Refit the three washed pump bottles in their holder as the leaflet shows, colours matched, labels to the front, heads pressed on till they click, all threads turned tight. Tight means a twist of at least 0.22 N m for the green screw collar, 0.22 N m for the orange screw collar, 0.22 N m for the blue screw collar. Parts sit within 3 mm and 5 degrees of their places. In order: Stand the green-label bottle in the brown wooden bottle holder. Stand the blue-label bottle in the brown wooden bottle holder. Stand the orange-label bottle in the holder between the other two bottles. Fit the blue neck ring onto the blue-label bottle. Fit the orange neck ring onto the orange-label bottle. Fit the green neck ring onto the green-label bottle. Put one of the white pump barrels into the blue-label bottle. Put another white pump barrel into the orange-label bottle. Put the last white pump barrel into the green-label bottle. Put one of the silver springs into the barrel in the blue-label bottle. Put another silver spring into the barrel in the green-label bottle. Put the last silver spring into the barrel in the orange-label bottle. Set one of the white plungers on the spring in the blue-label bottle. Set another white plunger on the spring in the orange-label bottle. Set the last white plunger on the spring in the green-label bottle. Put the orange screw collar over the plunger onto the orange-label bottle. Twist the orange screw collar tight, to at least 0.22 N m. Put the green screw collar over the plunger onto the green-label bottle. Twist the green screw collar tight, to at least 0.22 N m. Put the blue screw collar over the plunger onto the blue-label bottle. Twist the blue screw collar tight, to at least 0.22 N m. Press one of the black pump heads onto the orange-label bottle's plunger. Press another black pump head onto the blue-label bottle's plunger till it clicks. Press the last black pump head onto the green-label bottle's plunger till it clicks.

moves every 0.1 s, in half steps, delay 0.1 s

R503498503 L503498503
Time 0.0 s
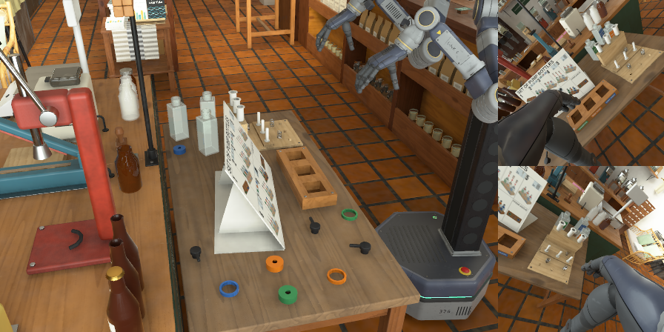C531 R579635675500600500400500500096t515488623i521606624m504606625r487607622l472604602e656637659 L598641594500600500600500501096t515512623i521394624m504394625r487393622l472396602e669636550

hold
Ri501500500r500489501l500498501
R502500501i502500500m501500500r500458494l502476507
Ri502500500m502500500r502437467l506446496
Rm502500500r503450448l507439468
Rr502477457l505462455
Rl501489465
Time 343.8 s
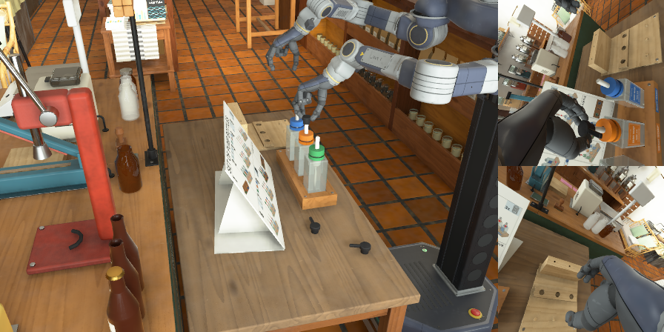C531 R529642647500600500401500516059t515510625i524584625m506584625r490540566l479539559e603610703 L543658581481595476581502442021t515472624i524437625m506436625r490457556l478458551e606602505

L503518497r500500499
L503524497
L501528496501500498500
L501532496
L502536494
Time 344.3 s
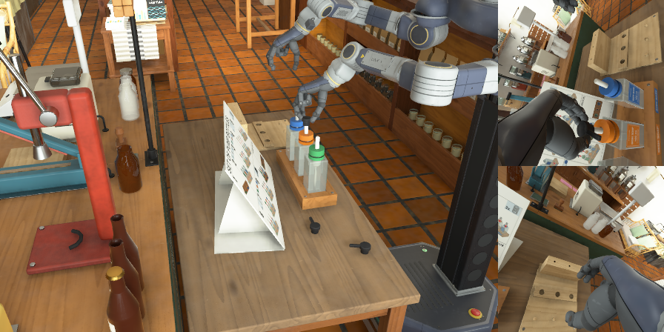C531 R530642647500600500401500516059t515510625i524584625m506584625r490540566l479539559e603610703 L543660582479595477581503442021t512472624i523438625m507436625r490457556l478458551e605604506

L503540492
hold
L501530492
L501522492
L501514492
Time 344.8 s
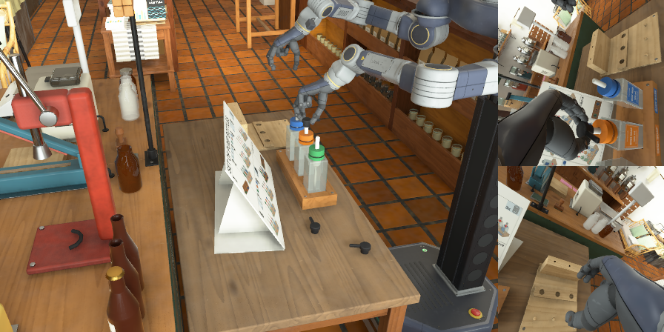C531 R530642647500600500401500516059t515510625i524584625m506584625r490540566l479539559e603610703 L544661582479595477581504442020t510473624i523439625m507436624r490457556l478458551e605605506

L500508494
L502502494e500496500
L502500494e503490499
Le500500500
hold
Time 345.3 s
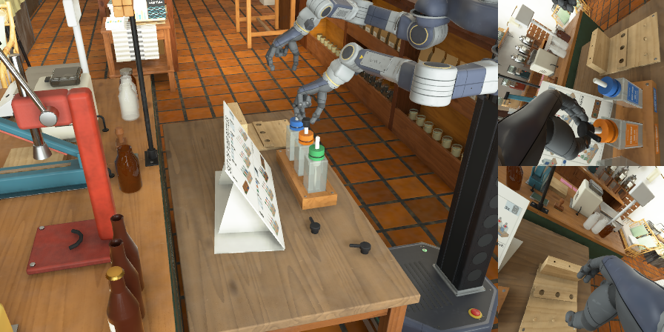C531 R529642647500600500401500516059t515510625i524584625m506584625r490540566l479539559e603610703 L543660581481595477581502442021t512473624i523438625m507436625r490457556l478458551e606604506

hold
L503502497500496500500
L503502497500494500500t505471489i498514495m499514494
L501502498500490500500t504474491i499512496m499512495
L501502498500488500500t504476493i499511497m499511496
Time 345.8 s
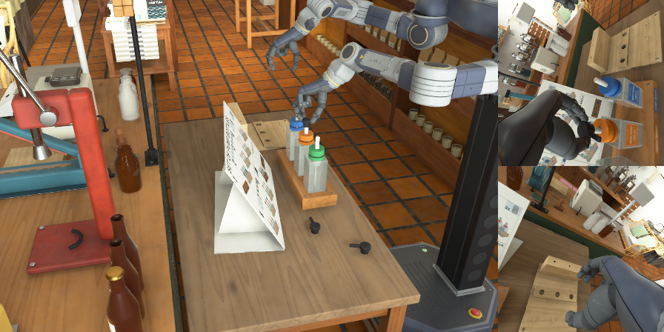C531 R529642647500600500401500516059t515510625i524584625m506584625r490540566l479539559e603610703 L543660581481595476583502444021t512473624i523438625m507436625r490457556l478458551e605604506

L501502496500490500500t503478493m499510496
L501502496500492500500t503480494i498510497
Li498509497
Lt503481495m500509497
Lt503482495
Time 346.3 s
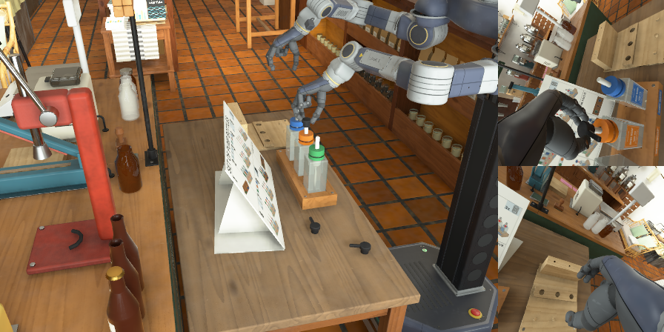C531 R529642647500600500401500516059t515510625i524584625m506584625r490540566l479539559e603610703 L543660581483595475587502450021t512473624i524438625m506436625r490457556l478458551e604604508

hold
Lt502486497i499506498m500507498
L503504497t501495499i500502499m500502499
L503506497t500501500i500499500m500499500
Lt500502500i500498500m500498500
Lt500503500i500497500m500497500
L503500499t500504500i500496500m500496500
L503494499t502510500i500486500m500490500r500502504l500501504
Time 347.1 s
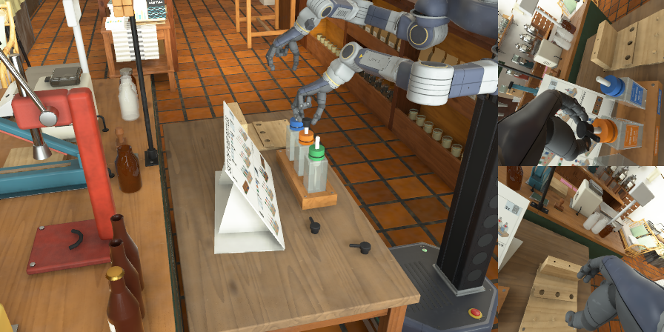C531 R529642647500600500401500516059t515510625i524584625m506584625r490540566l479539559e603610703 L543661581483595475587502450027t512476624i524436625m507433625r490457556l478458551e604604508

L503474499500498500500t503507500i499489500l500501503e501484504
L503454497502494501500t503504500r500502507l501502506e504474501
L503448486504488501500r500500504l500500503e508472495
L502454471506482500500r500500504l500500503
L503476450507480498500t500499500l500500502
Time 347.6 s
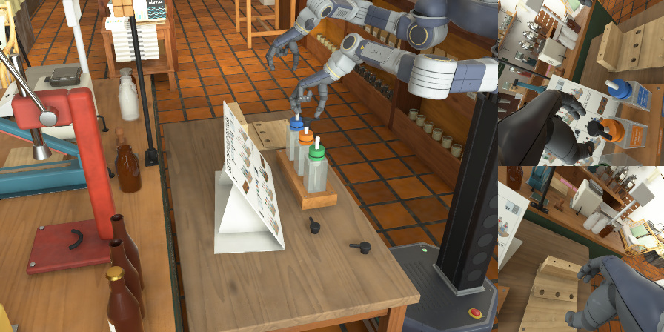C531 R529642647500600500401500516059t515510625i524584625m506584625r490540566l479539559e603610703 L543653580484596475589503455046t515484624i523424625m507423625r490459562l478460556e605599507

L502504430507478498500r500500502
L502524411509476499500r500500502e532514446
L503536397509474499500l501500501e542518436
L504542389509472499500r500501501e546526436
L503542386511470500500e549530441
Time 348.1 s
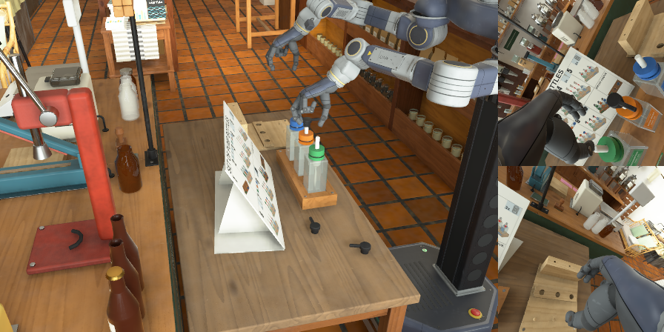C531 R529642647500600500401500516059t515510625i524584625m506584625r490540566l479539559e603610703 L543654563490597480596505473045t515483624i523424625m507423625r490459565l478460558e614601494

L504542389511470500500l500501501e552532444
L504546389509470499500e549532454
L502556394509470499500e543538462
L501568403511468498500e539546469
Re495502496 L502584418511466498500e526552482
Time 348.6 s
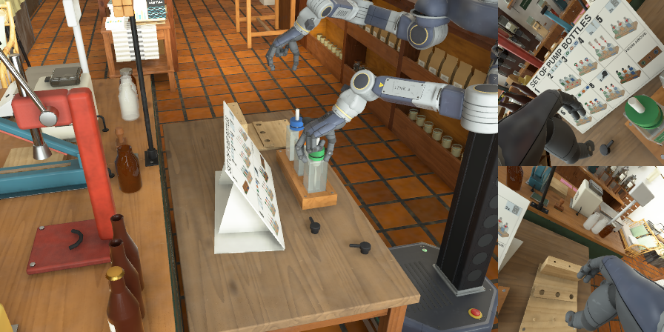C531 R529642647500600500401500516059t515510625i524584625m506584625r490540566l479539559e604609703 L544668529496599488600505505045t515483624i523424625m507423625r490460566l479461560e628610480

L502594435511466500500e515558493
L503596456509470499500e506560502
L503590474508474501500e499556508
L502570488506480500500
L502548494504486499500
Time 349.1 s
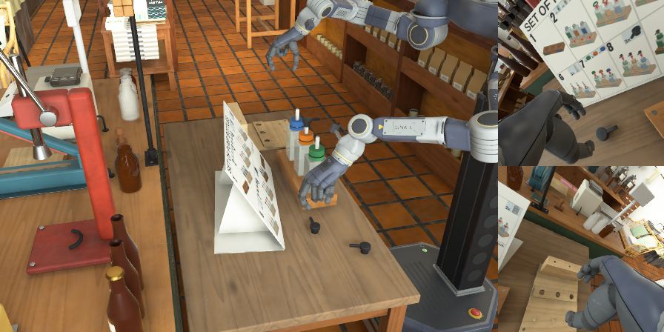C531 R529642647500600500401500516059t515510625i524584625m506584625r490540566l479539559e603610703 L544694514500600498594501534045t515483624i523424625m507423625r490460566l479461560e632625478

L503526499
hold
hold
hold
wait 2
L502498501
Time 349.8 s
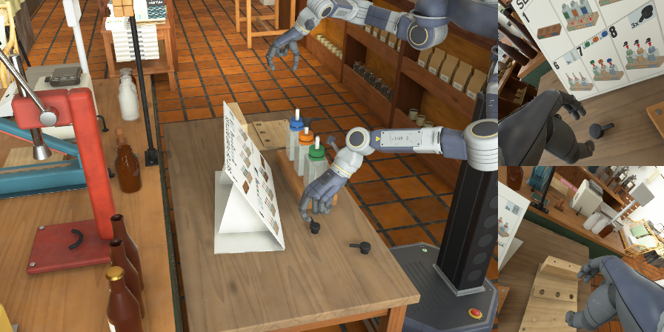C531 R529642647500600500401500516059t515510625i524584625m506584625r490540566l479539559e603610703 L544701513500600500592500540045t515483624i523424625m507423625r490460566l479461560e632630479

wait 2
L501512503500506500500
L501528503500512500500
L502536501500514500500
L502538501500512500500e501514504
L502532501e498512506
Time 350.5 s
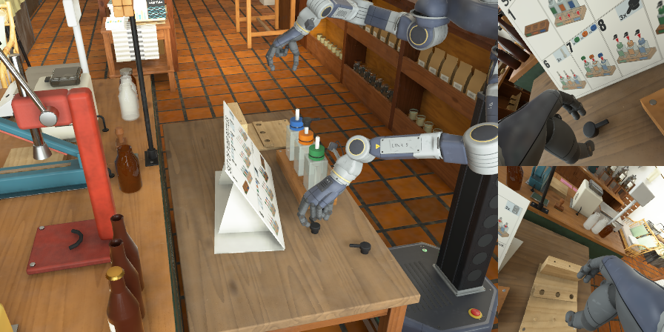C531 R529642647500600500401500516059t515510625i524584625m506584625r490540566l479539559e603610703 L544707514500600500595500532045t515483624i523424625m507423625r490460566l479461560e632632480

L502524501e498512506
L502512501
hold
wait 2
Lt500492500i500508500m500508500
Lt500488500i500512500m500512500
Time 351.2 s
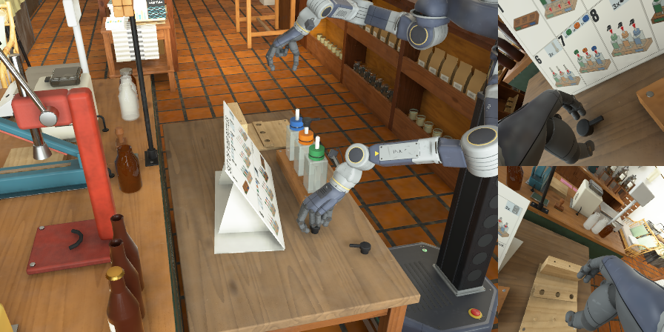C531 R529642647500600500401500516059t515510625i524584625m506584625r490540566l479539559e603610703 L544712514500600500595500531045t515483624i523424625m507423625r490460566l479461560e632635480

Lt500489500i500512500m500512500
Lt500499500i500501500m500501500
Lt501494498i500502499m500502498r500500498l500499498
Lt502486496i499505498m499505497r500500497l501500497
Lt502484496i499508498m499508497r500500497l501500497
